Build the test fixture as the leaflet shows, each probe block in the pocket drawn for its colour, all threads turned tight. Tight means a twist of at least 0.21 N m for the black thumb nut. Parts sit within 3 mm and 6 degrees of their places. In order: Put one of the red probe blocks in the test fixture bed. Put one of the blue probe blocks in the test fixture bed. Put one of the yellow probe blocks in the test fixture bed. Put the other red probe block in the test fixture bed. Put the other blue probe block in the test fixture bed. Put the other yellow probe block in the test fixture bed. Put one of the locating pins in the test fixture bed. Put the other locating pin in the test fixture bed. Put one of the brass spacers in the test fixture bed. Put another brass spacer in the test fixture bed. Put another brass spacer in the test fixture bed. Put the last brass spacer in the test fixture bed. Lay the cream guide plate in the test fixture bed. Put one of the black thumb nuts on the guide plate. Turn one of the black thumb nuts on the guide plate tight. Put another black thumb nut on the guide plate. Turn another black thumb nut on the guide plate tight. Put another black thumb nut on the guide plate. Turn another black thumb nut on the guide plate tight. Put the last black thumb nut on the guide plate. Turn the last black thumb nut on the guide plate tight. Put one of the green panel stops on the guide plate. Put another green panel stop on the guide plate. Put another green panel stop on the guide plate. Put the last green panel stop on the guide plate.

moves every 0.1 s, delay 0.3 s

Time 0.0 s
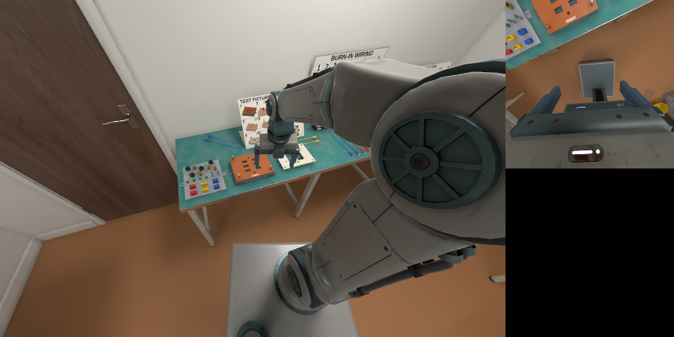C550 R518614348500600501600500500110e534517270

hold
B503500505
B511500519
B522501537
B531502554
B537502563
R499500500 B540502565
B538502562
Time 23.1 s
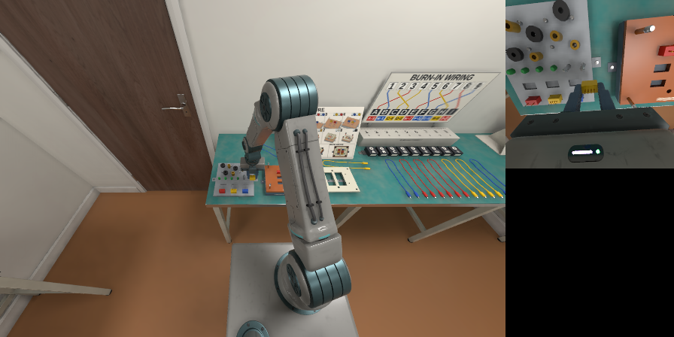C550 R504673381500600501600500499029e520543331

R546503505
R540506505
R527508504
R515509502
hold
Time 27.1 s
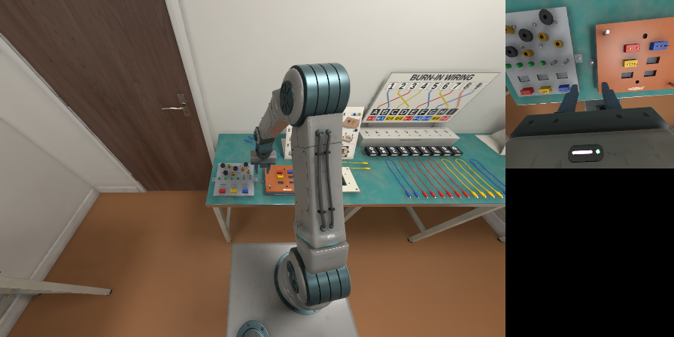C550 R502662377500600501600500499043e520536322

R450509488
R451513489
R452516489
R457520490
R464522492
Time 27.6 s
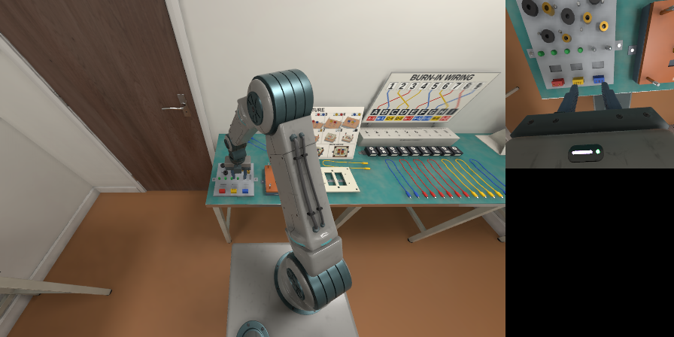C550 R478665371500600500600500499043e505540322

R478520495
R490516497
R497508499
hold
hold
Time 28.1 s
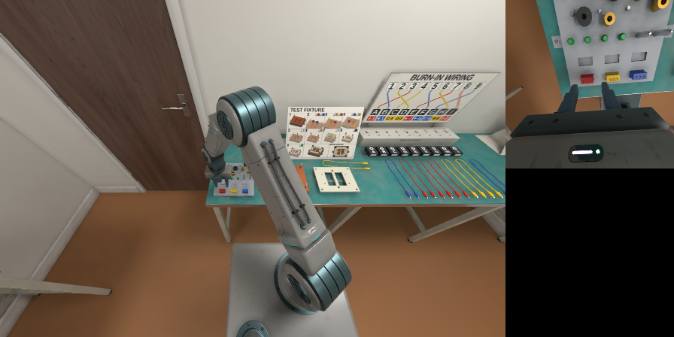C550 R459676368500600500600500499043e493549324

R500500500500501500500
hold
hold
R501504500
R500509500500499500500
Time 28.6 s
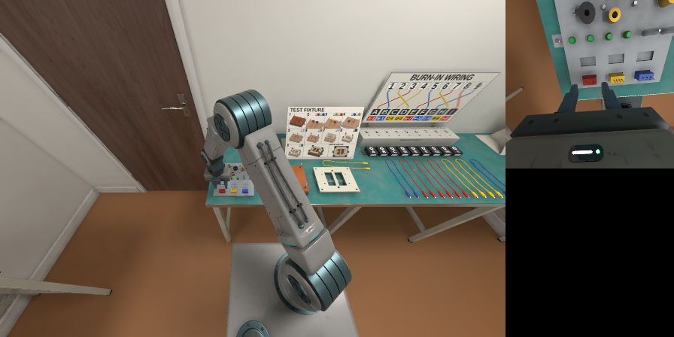C550 R459677368500600500600500498043e492549325

R500515500
R500518500
R500516500
R500511500
R500506500
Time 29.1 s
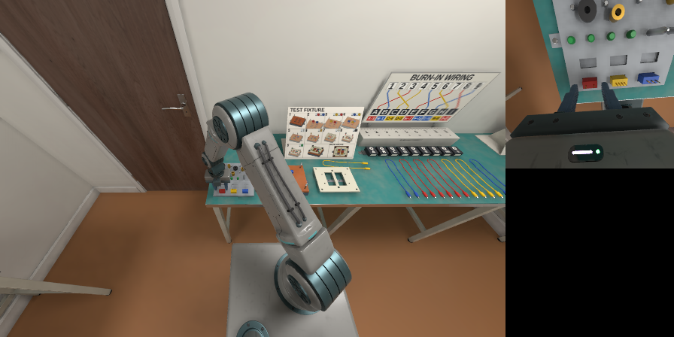C550 R459684368500600500600500499043e491553327

hold
hold
R501500500500500500477
hold
hold
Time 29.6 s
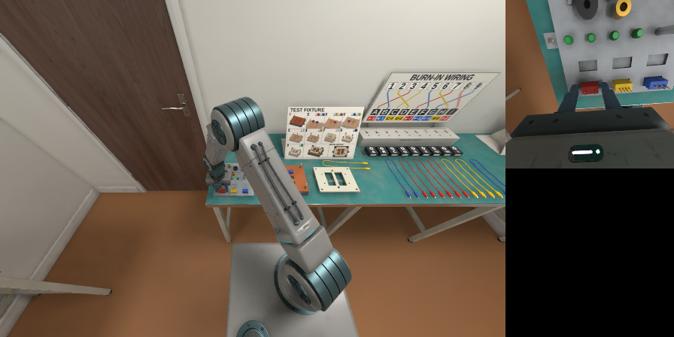C550 R459686368500600500600500499038e490555328

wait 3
R500492500
R501483500e508489495
R508470501e516480491
R518463503e523474488
R531462506e529473489
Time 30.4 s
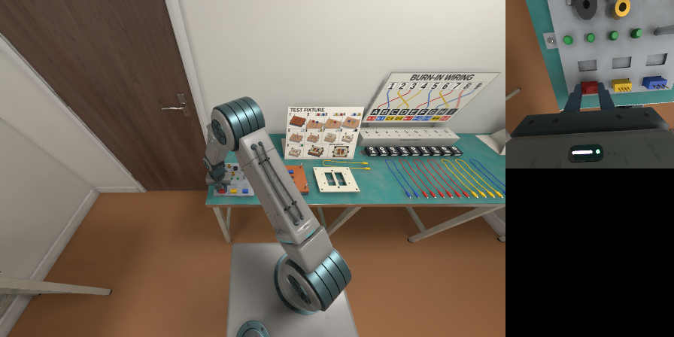C550 R459683368500600500600500499029e491552327

R541467508e533475491
R548474510
R551480510
R553485510
R554488511
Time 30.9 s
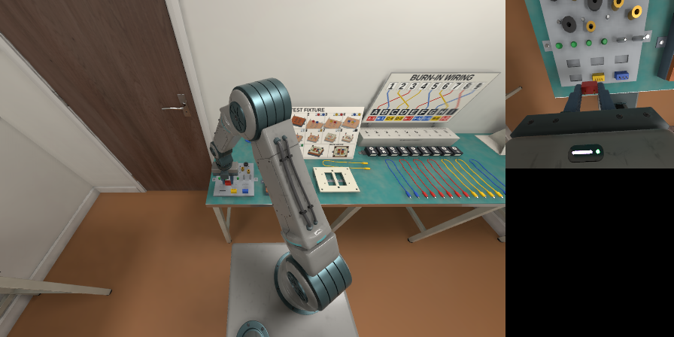C550 R473666370500600501600500499029e506539322

R555492511
R555496511
R555499511
R555501510
R555504510
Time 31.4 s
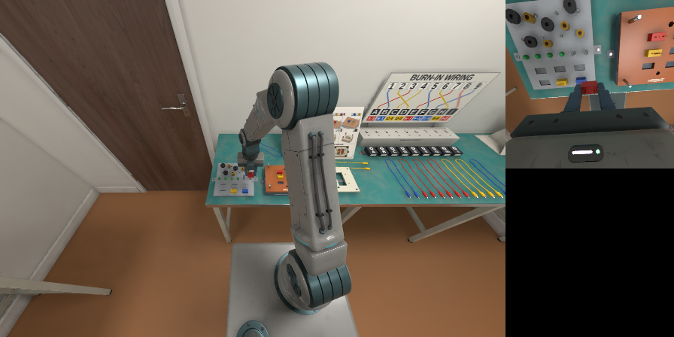C550 R505659376500600500600500499029e522534321

R554508511
R553513511
R551517510
R545522508
R536526507
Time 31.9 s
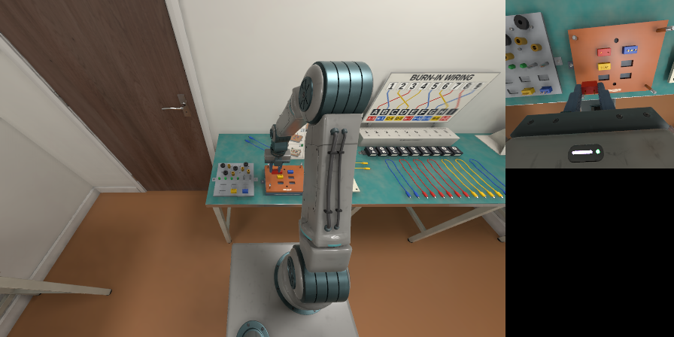C550 R532662381500600500600500499029e537537325

R522524505
R510519502
R503510500
R501503500501500500500
hold
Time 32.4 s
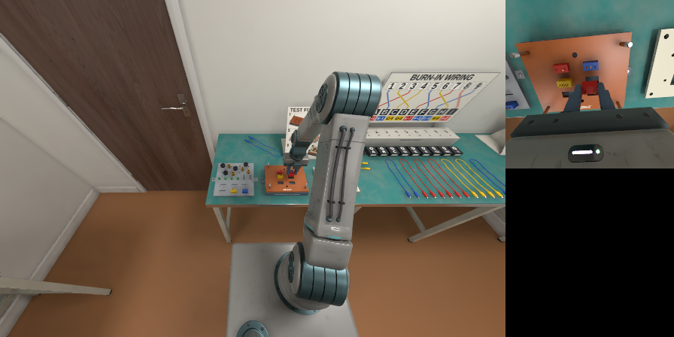C550 R550674384500600500600500499029e545544333

hold
hold
R500502500
R500504499
R500505500
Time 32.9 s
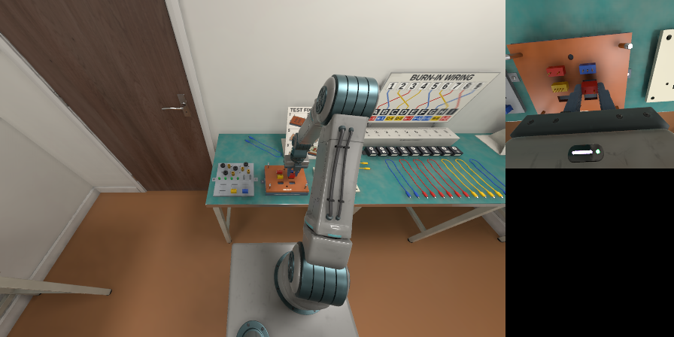C550 R551675384500600501600500499029e546545333

R500505500
R500504500
R500504500
R500505500
R500505500
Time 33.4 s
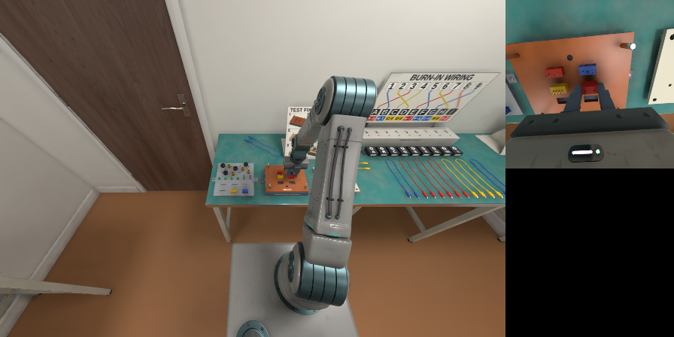C550 R551678384500600501600500499029e546546334

hold
hold
hold
R500500500499500500511
hold
hold
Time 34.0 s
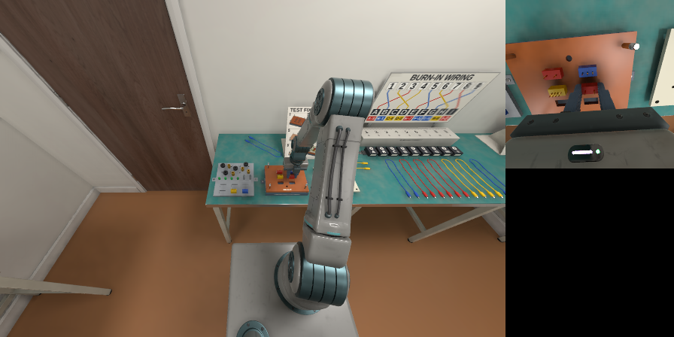C550 R551679384500600501600500499029e546547335

hold
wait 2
R500493500
R499485500
R495474498
R487468496
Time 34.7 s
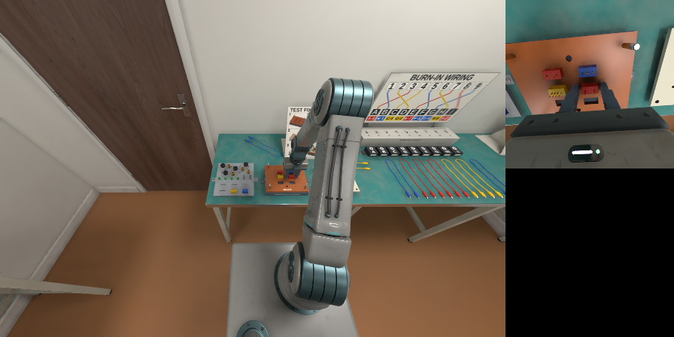C550 R551679384500600500600500499040e546547335

R474468492
R462475489500500500503
R454484487
R451492486
R450498485
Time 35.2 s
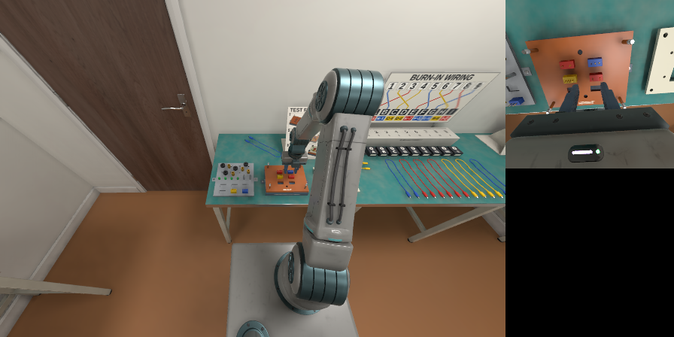C550 R540664381500600501600500499043e539537325

R450501486
R451505486500499500500
R451509486
R452514486
R454518486
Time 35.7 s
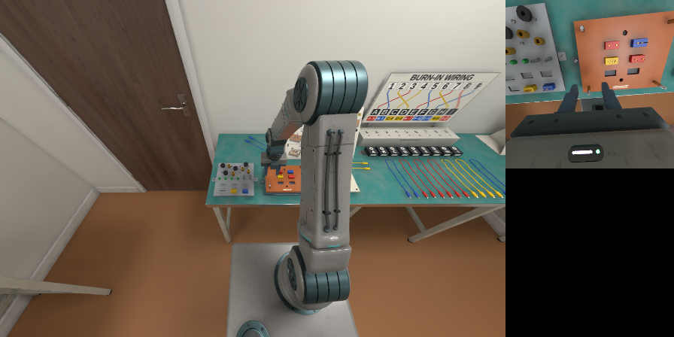C550 R514663374500600501600500500043e525534321

R460522488
R468524491
R480521494
R491516497
R498508499
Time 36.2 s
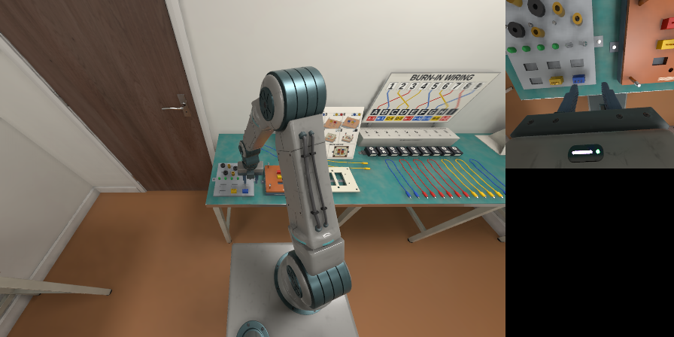C550 R493672368501600501600499500043e511540325

hold
hold
hold
R500500501
R500502501
R500506500
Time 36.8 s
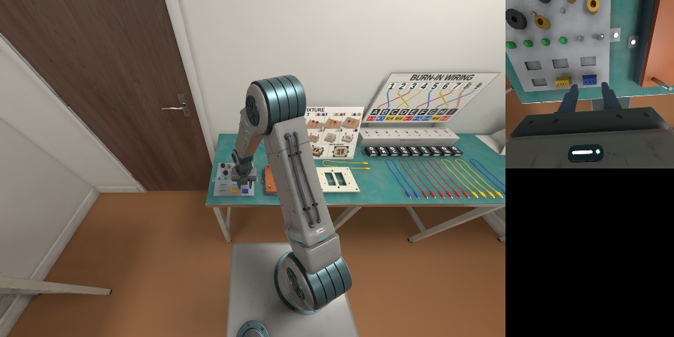C550 R489677367500600501600500500043e508543327

R500512500500501500500
R500517500
R500517500
R500513500
R501508500
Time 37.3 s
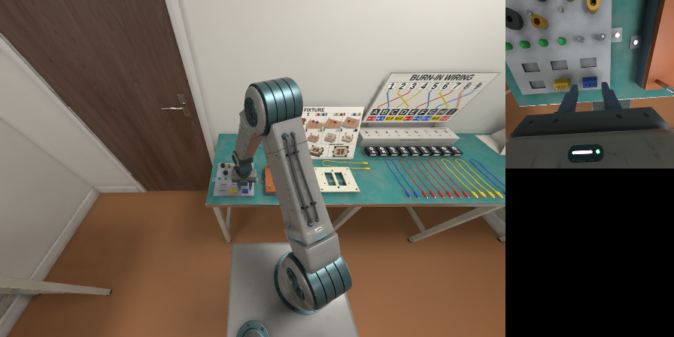C550 R489682367500600500600500499043e507546329

hold
hold
R500500500500500500477
hold
hold
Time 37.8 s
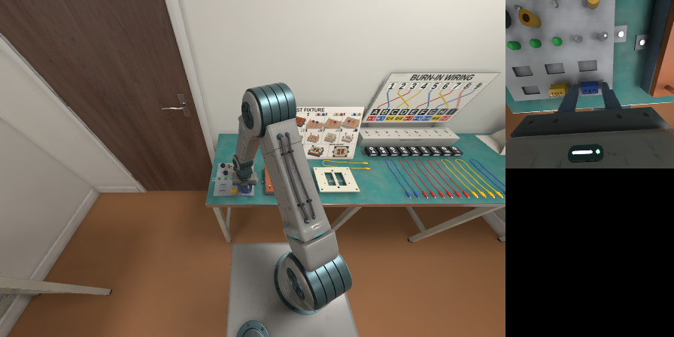C550 R489686367500600501600500499043e506548332

hold
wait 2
R500494500
R501486500
R506474500
R512466502
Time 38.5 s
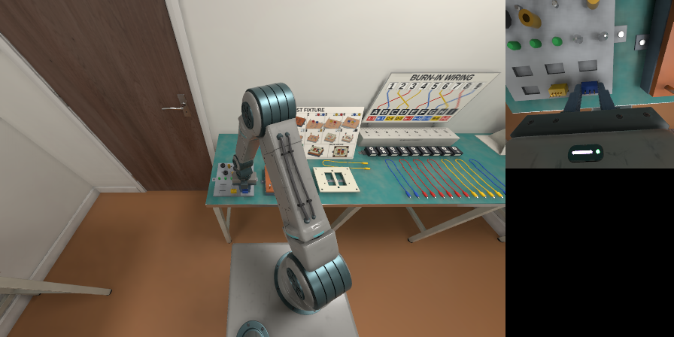C550 R489685367500600501600500499029e506548331

R523464505
R533467507
R541473508
R545479509
R547487509
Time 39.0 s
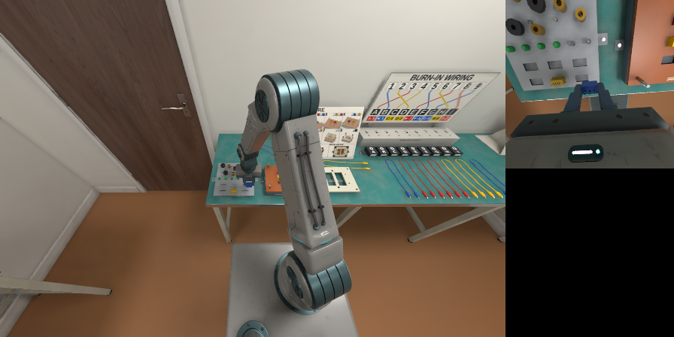C550 R500667369500600501600500499029e516537323

R549494510
R549504510
R546512509
R537522507
R526527505
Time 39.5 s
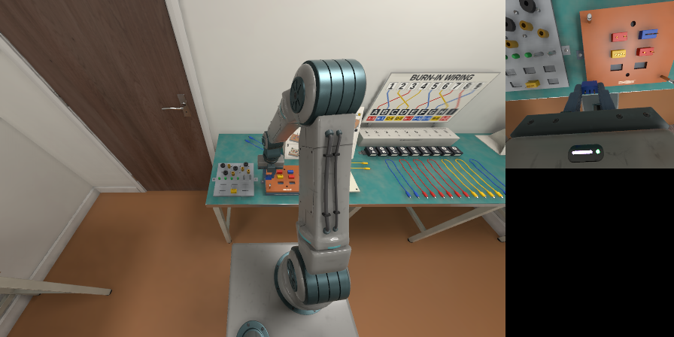C550 R526664374500600500600500499029e530534321

R514525503
R505518501
R501509500
hold
hold
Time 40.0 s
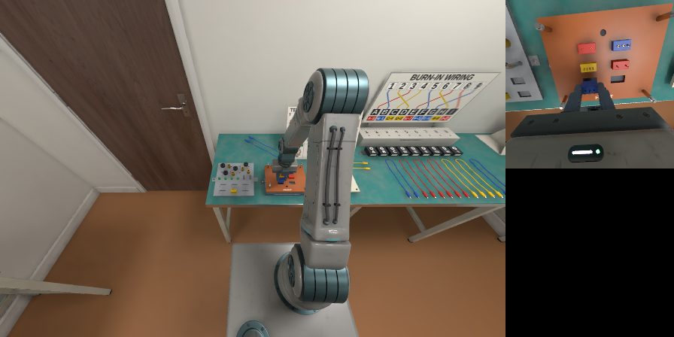C550 R535675376500600500600500499029e536541330

hold
R500502500
R500504500
R500504501
R500504501
R500505500
R500505500
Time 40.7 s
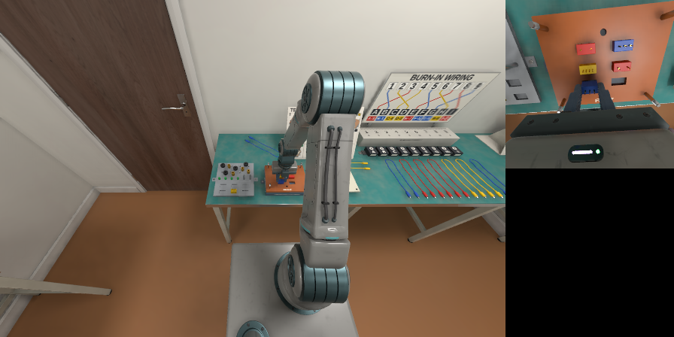C550 R535677376500600500600500499029e536542331

R500504500
R500504500
hold
hold
R500500500
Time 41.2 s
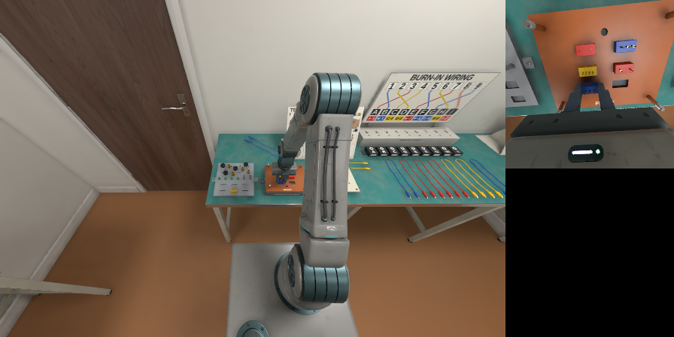C550 R535679376500600501600500499029e536544333

hold
hold
hold
hold
hold
R500500500500500500511
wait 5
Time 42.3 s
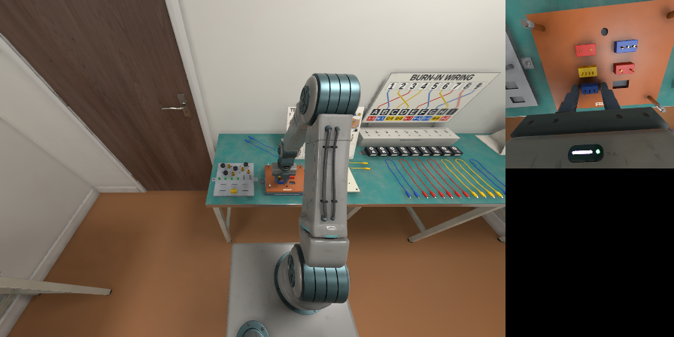C550 R535679376500600501600500499040e536544333

R500492500
R498483500
R491472498
R482466497
R467470495
R454481493500500500503
R446492492
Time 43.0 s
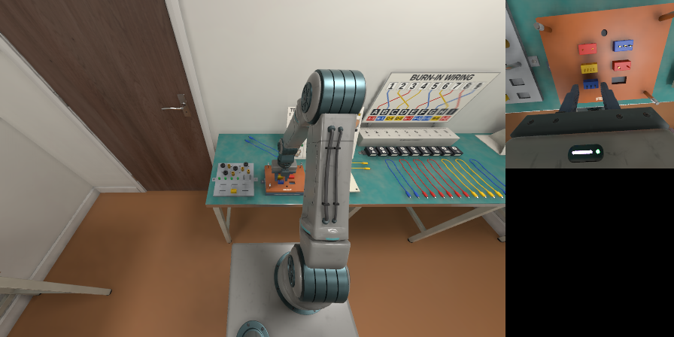C550 R532669375500600501600500499040e534537326

R445499492
R445504491
R445509491
R446513492
R448516492
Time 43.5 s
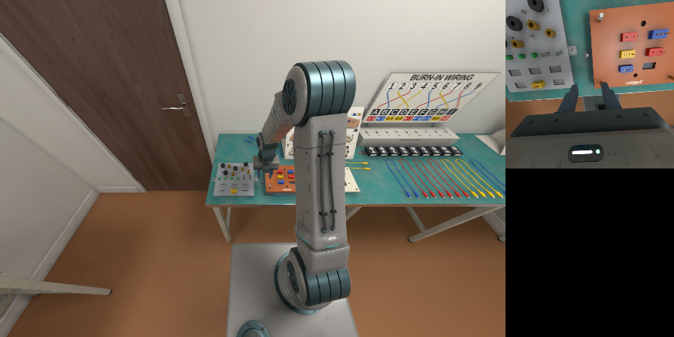C550 R507664372501600501600500499043e520535321

R452518493
R459519494
R472518496
R485515497
R495508499
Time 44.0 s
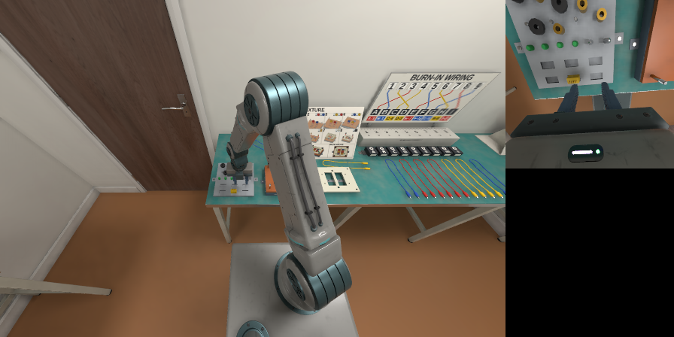C550 R480672368501600500600500499043e503542324

R499503500
hold
hold
R501504500
R501508500500500501500
